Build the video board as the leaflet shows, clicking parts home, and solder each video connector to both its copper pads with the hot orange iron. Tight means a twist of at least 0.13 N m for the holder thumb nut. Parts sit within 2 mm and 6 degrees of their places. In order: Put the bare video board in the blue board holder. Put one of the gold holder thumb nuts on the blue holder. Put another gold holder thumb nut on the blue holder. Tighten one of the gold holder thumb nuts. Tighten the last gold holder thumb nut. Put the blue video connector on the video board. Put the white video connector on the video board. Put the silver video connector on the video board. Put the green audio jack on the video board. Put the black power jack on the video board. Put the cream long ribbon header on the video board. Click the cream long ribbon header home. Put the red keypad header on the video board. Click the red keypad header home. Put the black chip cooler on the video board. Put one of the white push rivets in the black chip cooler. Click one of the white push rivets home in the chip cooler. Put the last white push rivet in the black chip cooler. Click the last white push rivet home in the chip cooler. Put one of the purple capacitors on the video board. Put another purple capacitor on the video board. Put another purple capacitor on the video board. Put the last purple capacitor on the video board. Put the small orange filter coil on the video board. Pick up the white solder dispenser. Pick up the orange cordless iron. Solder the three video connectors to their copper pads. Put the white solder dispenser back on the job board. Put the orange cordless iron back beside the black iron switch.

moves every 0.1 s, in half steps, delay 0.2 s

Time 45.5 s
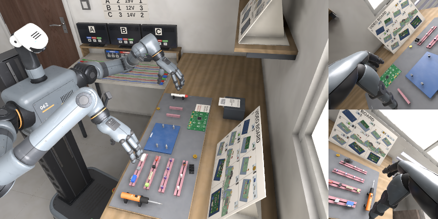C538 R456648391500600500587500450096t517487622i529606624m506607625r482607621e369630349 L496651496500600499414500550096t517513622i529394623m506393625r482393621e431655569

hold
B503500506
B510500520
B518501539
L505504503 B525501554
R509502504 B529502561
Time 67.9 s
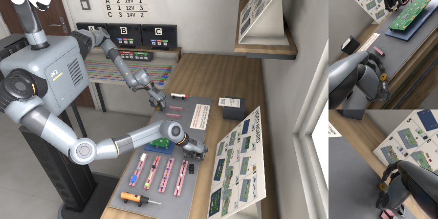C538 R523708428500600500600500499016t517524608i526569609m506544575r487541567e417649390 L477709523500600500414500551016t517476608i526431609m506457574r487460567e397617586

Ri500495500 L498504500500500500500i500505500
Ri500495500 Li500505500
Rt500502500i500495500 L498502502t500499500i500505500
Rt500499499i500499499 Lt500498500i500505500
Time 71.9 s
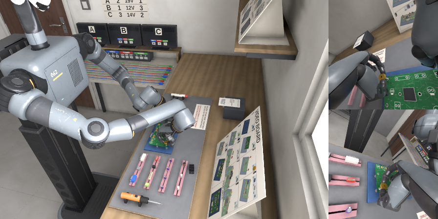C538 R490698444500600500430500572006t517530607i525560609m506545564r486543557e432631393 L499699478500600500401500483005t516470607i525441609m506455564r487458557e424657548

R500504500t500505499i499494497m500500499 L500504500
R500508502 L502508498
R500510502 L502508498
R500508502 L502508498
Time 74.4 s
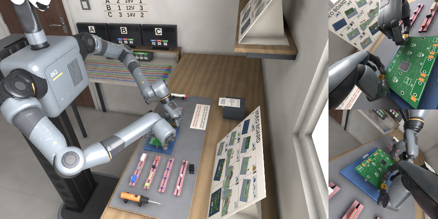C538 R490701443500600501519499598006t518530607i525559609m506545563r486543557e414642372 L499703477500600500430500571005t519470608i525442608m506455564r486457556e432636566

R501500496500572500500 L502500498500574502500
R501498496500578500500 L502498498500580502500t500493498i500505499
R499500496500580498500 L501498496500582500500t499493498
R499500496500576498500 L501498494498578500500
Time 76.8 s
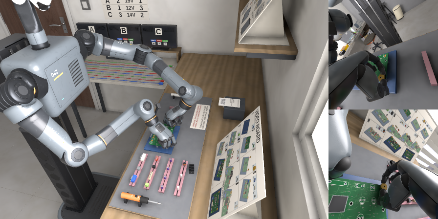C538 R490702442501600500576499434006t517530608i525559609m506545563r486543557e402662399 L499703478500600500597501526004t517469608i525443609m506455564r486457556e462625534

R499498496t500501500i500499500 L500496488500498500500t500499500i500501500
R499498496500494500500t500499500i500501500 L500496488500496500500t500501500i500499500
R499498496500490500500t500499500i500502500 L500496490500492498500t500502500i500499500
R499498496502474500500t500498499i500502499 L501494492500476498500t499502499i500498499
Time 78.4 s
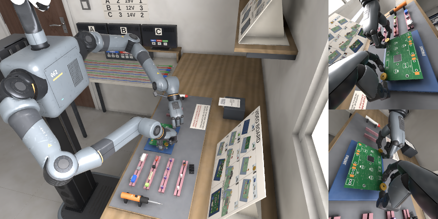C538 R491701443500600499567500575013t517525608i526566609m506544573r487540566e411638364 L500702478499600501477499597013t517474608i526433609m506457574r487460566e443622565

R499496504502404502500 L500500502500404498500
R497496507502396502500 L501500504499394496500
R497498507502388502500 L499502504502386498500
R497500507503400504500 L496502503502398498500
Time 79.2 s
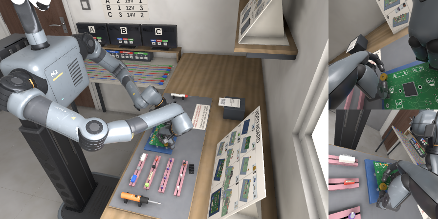C538 R490701444500600501436500577013t517526608i526566609m506544575r487540566e433627389 L499702478500600499400500492013t517474607i526433609m506457574r487460567e423655551

Rt500498499i500499500 Lt500502500i500505500
R500500500500502500500t501505497i500494497m500500499r500500499 Lt501497498i500504498r500500499
Rt502514493i499488492m500500497r500500497 Lt501490495i499509494m500500497r500500497
Rt503521490i499483489 Lt501489495
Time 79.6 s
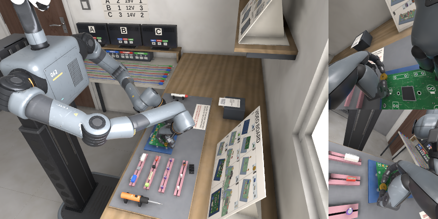C538 R490701444500600500431500573008t517528608i525561609m506544575r487540566e434626392 L499702478501600499401500485007t517472608i525439609m506457574r487460567e423656550

Rt503519491m500500497r500500497 Lt501491497i499508496m500500497r500500497
R500498502t504520491i499481489m500500497r500500497 Lm500500497r500500497
Rt505518492i499483490m500500497r500500497 L498500500500502500500t502491497i499509496m500500497r500500497
R498498502500506500500t505517493i499484491m500500497r500500497 L500500500500508500500m500500497r500500497
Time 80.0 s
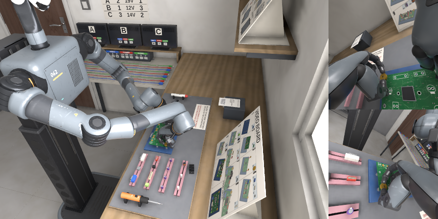C538 R490702444500600500432500573003t516532606i525559607m506544572r487540563e434627392 L499702478500600500401500485006t517470607i525440608m506457571r487460564e423656550

R501498504500524500500t505516493i499485491m500500497r500500497 L500500502500524500500
R502498502500546500500t505514493i499487492m500500497 L502500500500544500500t502492497i499508496m500500497r500499497
R502500502500572500500t504513494i499488493m500500497r500501498 L502502500502570502500m500500497
R504500499500592500500t504511495i499490494m500500497e451514407 L502502498500590502500t502490496i499510494m500500497r500499498e526430564
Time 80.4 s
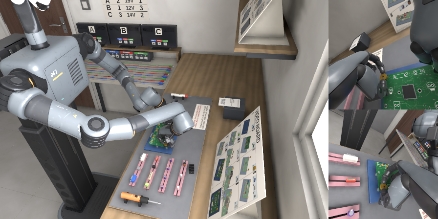C538 R490701444500600500438500578003t515532607i525558608m506544568r487540559e433627390 L499702478500600500400500494005t517470607i525440609m506457568r487460560e423655552

R504500497500600498500t504510496m500501498r500501499 L502502498500598500500t502489496i499512494m500499498r500499499
R504500497500600498500i499491495r500501499 L501502496500598500500t503487494i499513492r500499499
R504500497502594500500t504509496r500502499e440528448 L499504496500594502500t504485493i499515491m500499499r500499499
R503502495502588500500i499492495e438546471 L501504496498588502500t505484493
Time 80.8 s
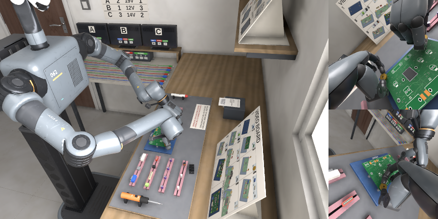C538 R491701444500600499495501600004t516531607i525558608m506544564r487541557e424630372 L500702478500600501415500552005t516470607i525440609m506456564r487458557e428641564

R501500496502584500500 L501504496498582502500t505484493
R501500496502582500500 L502502498500578500500i499515491
R501502496502582498500t503509497 L502502498500578500500
R499502496500590498500 L499502496500588502500
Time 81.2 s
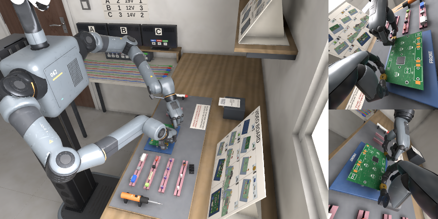C538 R491701443500600499558501581004t516531607i525559609m506545564r486543556e412638364 L500702477500600500464500593006t516470607i525440608m506455563r486457556e442623566

R499502496498600500500 L499502496500600502500
R499502496498608500500 L497502496500604502500
R499502496498606500500 L497502496500602502500
R499500496498588498500e500534577 L497502496500586502500
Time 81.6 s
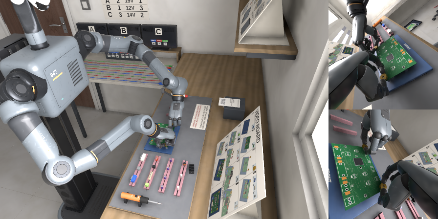C538 R490701442500600500596500528004t516531607i525559609m506545564r486543556e401653372 L500702477501600500528500596006t517470607i525440609m506455563r486457556e451622556

R499500496498564498500t502507497i499492496 L497500496500564502500t503488495i499512493
R499500496498536500500t501503499i500497499 L498500498502534500500t501495498i500505497
R499500496498510502500t500499500i500501500 L500500498502510500500t500501500i500499500
Ri500502500 L500500498502498500500
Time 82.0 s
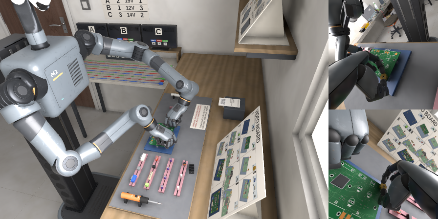C538 R490701442501600500595499470004t517531607i525559609m506545564r486543556e400661388 L500702477500600499575500566006t517470607i525440609m506455563r486457556e459625542

R499500496498494500500t500499500i500502500 L500498498500494500500t499502500i500498500
R502500498500478500500t500498500i500502500 L500498500500480500500t500503500i500498500
R502500500500460502500t500495500i500506500m500500501r500500501 L500498500500460500500t500504501i501496500
R502500502500434502500t501495500m500499505r500499505e501476437 L500500502500436500500t500503500i500496500m500500501r500500501
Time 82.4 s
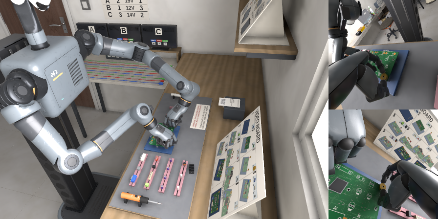C538 R490701442501600500593499462007t516529608i525561609m506545564r486543556e400661389 L500702476500600500580500560008t517471607i525438609m506455563r486457556e459625542

R501500504500412502500m500500506r500497506 L503500504500414500500t500501500m500501505r500501505e464486570
R500500502500400500500t501501500m500500506r500498507 L503500506500402500500t500499500m500502507r500503506
R502500502502394500500m500500506r500499505 L503500504500398500500t501499500m500501507r500502507
R502498502502402502500r500500504 L500500502500404498500m500500506r500501505
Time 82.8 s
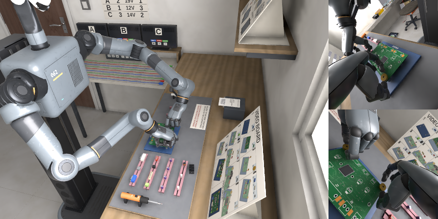C538 R491701442500600499600500498014t517524608i526566609m506544567r487542559e400656377 L500702476500600500554500584014t517475608i526434609m506455564r486457557e454624552

R502498502502412502500m500499503 L498500502498414498500m500499504r500500504e455502545
R500500502502416502500 L498500500498418498500e439546533
R500500502500416502500m500500501 L498500502498418498500e429574521
R500498500500416502500 L498500502500416498500m500500501
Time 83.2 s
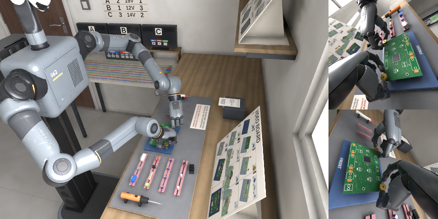C538 R491701443501600499576500565013t517526608i526567609m506544574r487540566e409642365 L500702477500600501485499599013t517474608i526434609m506457573r487460565e445621564

R500498502500408502500 L499500504500408498500
R497498505501398504500 L501500504499400496500
R495498507503394504500 L501500504501396496500
R495498507503394504500 L499500504502396498500
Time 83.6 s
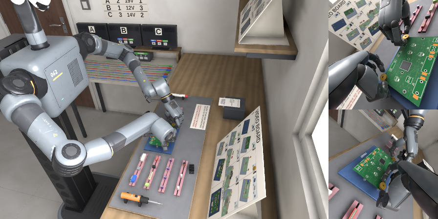C538 R491701443501600499514501599013t518526608i526567609m506544575r487541566e421630368 L499702477498600500425499566013t517474607i526434609m506456575r487460567e431637566

R497500505500408502500 L496502503502410500500
R496500503500432502500t500501500i500498500 L496504501502432500500t500498500i500502500
R496500501500462502500t500505500i500495500 L498502500502462500500t500495500i500505500
Ri500495500 L498500500504488499500
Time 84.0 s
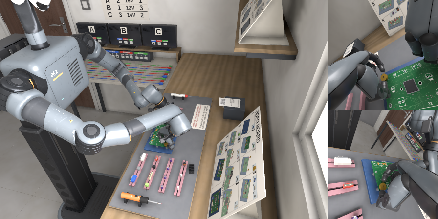C538 R490701444501600500443500582013t518526608i526567609m506544575r487541566e432628387 L499702478499600499400499501013t517474607i526434609m506456575r487460567e422655552

R498500500498500500500i500495500 Li500505500
Rt500499499i500499499 L500500500502504500500t500501499i500501499
Rt501506497i500493496m500500498r500500499 L500502500t501494497i500507496m500500498r500500498
R498500502500502500500t502515493i499486491m500500497r500500497 Lt502486493i499513492m500500497r500500497
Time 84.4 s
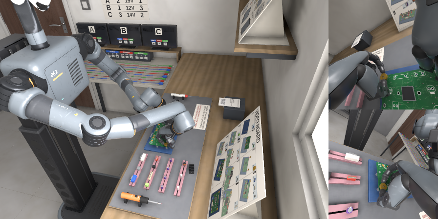C538 R490701444500600501431500572007t517529608i525562609m506544575r487541566e434627392 L499702478500600500401500485007t517470608i525438609m506456575r487460567e422658548

Rt503519491i499484490m500500497 Lt503481491i499517490m500500497r500500497
Rm500500497r500500497 Lm500500497r500500497
Ri499484490m500500497r500500497 L500500502t504480490i499519489m500500497r500500497
R501498504500516500500t504520490i498481489m500500497r500500497 L500500502500516500500m500500497r500500497e504486520
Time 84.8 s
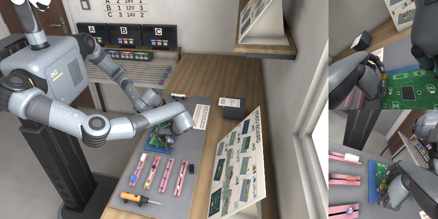C538 R490701444500600500432500573005t517530607i525560608m506544572r487541564e434627392 L499702478500600500401500486005t517469607i525440608m506456572r487460564e422658548

R502498502500536500500i498482490m500500497r500500497 L500500502500536500500t504481491i499518490m500500497r500500497
R504500501500564500500t505519491m500500497r500500497 L502502500500562500500t504483491i499516490m500500497r500500497
R506500501498588498500t505517492i499484491m500500497e455514410 L502502500500586500500t504484492i499515491m500500497
R506498501500598498500t505514494i499488493m500500497r500501498 L502504498500598500500t504486493i499513492m500500497r500499498
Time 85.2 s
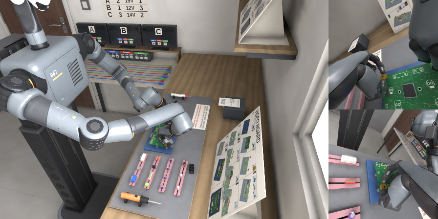C538 R490701444500600500438500579004t515531607i525559609m506544569r487541561e432628388 L499702478500600500400500494004t516469607i525440609m506456569r487460561e422655552

R506500499500600498500t504512495i499489494m500500497 L502504498500600502500t504488494i499512493e550408554
R506500497502598500500t503511495i499491495m500501498r500501499e442518439 L501504496500596502500m500499498r500499499
R506500497502590500500t503510495r500501499e438540462 L501504496500588502500t504489495r500498499
R503500495502586500500t503510496i499492496r500501499 L501504496500584502500i499511494
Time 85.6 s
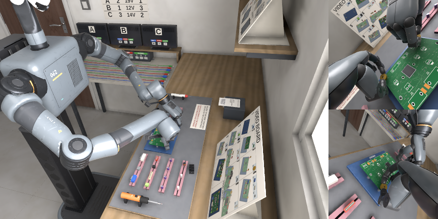C538 R490701443500600499507501600003t516531607i525558608m506544565r487541558e422630369 L500702477500600501421500562004t516469607i525440609m506456565r487459557e429640565

R503500495502584498500t503509496i499493496 L502504498500582502500t504488495
R503500495500584498500 L500504498500582502500
R501500494500588500500 L499504496500586502500t503487494i499512493
R501500494500598498500t502508496 L499502496498598502500
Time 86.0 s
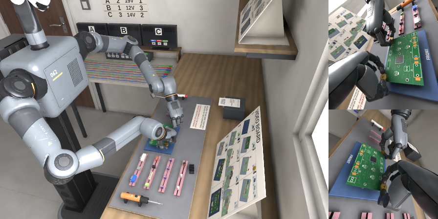C538 R490701443500600500566500575004t517531607i525558609m506545563r486543557e410640364 L500702477500600501472499596005t517469607i525441609m506455564r486457556e443623565

R501500494498606498500 L497502496498604502500
R499500494498606498500 L497502496498604502500
R499500494500594498500 L497502496500592500500
R499500494500570498500t501509496 L497502496500570500500
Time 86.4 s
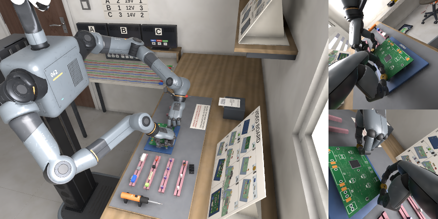C538 R490701442500600500599500514005t517531607i525559609m506545563r486543557e400655376 L500702477500600500540500592005t517469607i525440609m506455564r486457556e452624554

R497498494498542500500t501505498i500496498 L499500496502544500500t501494498i499506497
Rt500501500i500500501 Lt499500500i500501500
R499498496500500500500t500499500i500501500 L499500496500500500500t500501500i500499500
R499500496500494500500t500498500i500501499 L500500498500496500500t500502500i500498500
